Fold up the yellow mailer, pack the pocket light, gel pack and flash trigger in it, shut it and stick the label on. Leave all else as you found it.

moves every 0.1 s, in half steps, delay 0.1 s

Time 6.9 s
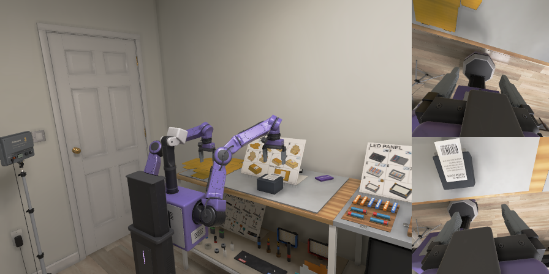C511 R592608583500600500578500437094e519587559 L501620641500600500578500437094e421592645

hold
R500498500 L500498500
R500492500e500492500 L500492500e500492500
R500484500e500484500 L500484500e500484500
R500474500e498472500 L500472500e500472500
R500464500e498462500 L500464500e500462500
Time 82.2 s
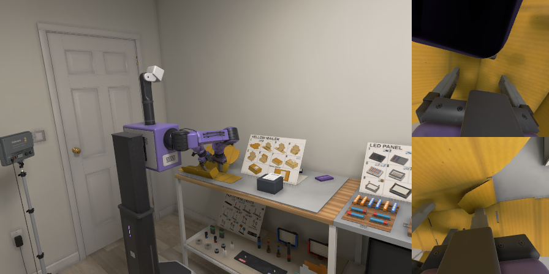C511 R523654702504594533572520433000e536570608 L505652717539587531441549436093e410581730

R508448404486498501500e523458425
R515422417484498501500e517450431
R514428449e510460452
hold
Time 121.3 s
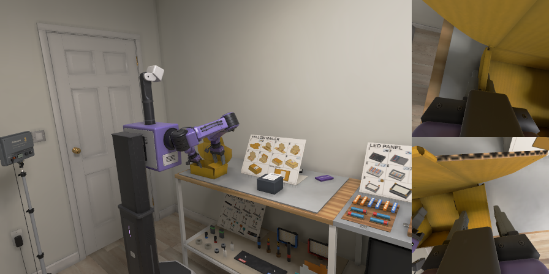C511 R522636687515597517574500433060e535550603 L484657728532588536574500433013e396573736

hold
hold
hold
R502502502
R504504502
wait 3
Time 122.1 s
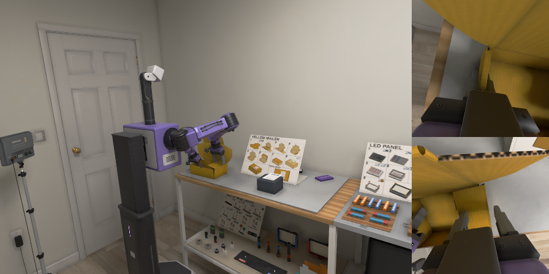C511 R522636687515597517574500433060e535550604 L484657728532588536574500433013e396573736

R502522508508500494500
R503542514514500487508
R501552520517500485500e499524518
R501548520517500485491e499526518
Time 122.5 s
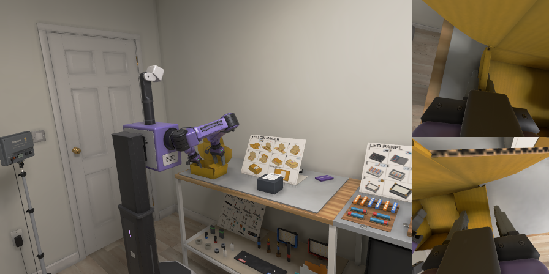C511 R522638688518596520574500433069e535550604 L484657727532588536574500433013e396573736

R505544518517500483500e501528514
R513542514519500481484e502526508
R518546509521500481500
R522558507519500483488 L502506502
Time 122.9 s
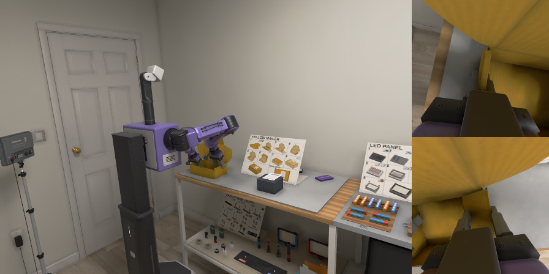C511 R523644691527592529574500433044e535554606 L484657727532588536574500433013e396573736

R524560505516498489500
R520546497510500494490
R516530491504500498488
R512526492500500500490
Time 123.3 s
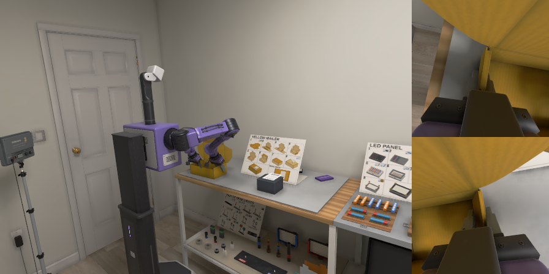C511 R525652691533587537575500433024e536558606 L484657727532588536574500433013e396573736

R512520494498500500490 L502506504
R508520498498500500492
R506520498498502498492
R506520498498500500493
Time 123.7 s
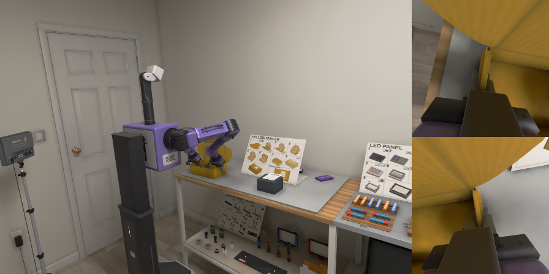C511 R526653690533586538575501433014e536559605 L484657727532588536574500433013e396573736

R506520498498500500493
R506520498498500500493
hold
hold
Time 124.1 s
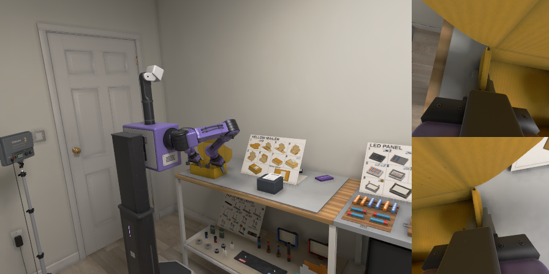C511 R526653690533586538575501433013e536559606 L484657727532588536574500433013e396573736

R506522498498500500508
R506526500
R506532500498500500508
R504534500
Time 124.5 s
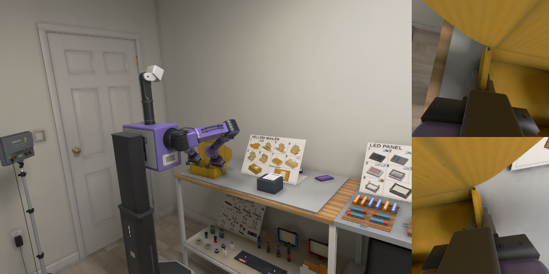C511 R526654690534586538575500433014e536560606 L484657727532588536574500433013e396573736

R504534498
R506536500
R506538500
R506536502
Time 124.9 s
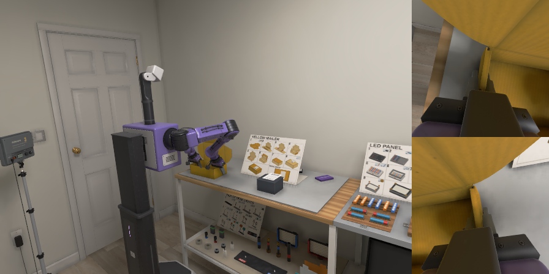C511 R526656690532587536574500433014e535561607 L484657727532588536574500433013e396573736

hold
hold
hold
hold
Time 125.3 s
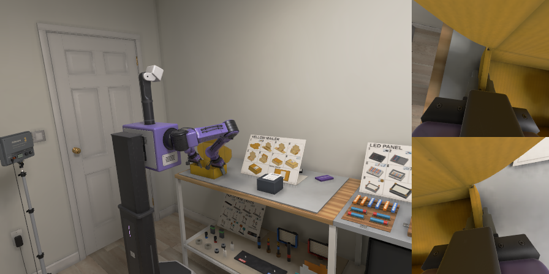C511 R526657690532588535574500433014e535561608 L484657727532588536574500433013e396573736

R508532502
hold
R508528502506500496522 L504504504504502498523
R508512502 L504502504
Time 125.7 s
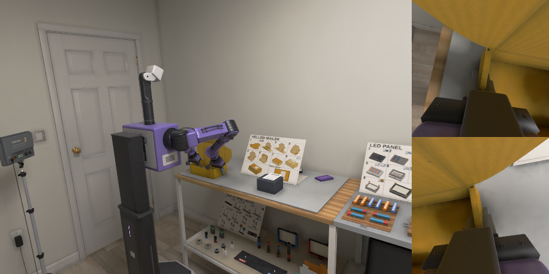C511 R526657690531588535574500433014e535561608 L484657727532588536574500433013e396573736

R508490502 L502494502
R504454496e505476478 L498464498502500498500
R500416492e507458464 L494426492
R491384486e504440456 L489390486
